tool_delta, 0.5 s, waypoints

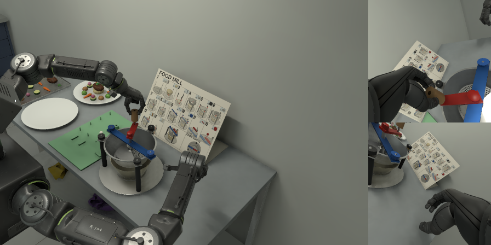R 72 876 822, -1 100 0, 27 0 96, 30, tips 12 18 105, 20 60 106, 6 60 106, -8 34 55, -18 33 50. L -153 803 1114, 0 100 -5, -95 -2 -32, 19, tips 13 -22 104, 20 -53 105, 5 -54 105, -9 -36 47, -18 -35 43. Base. Camera 1063, 3 60 80, 100 -5 0

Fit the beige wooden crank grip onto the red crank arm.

R500500500500500500501t500500500m500500500r500500499l500500500 L499500515500500500485t500487497i499504499m500509496r500500500l500500500 B500500500
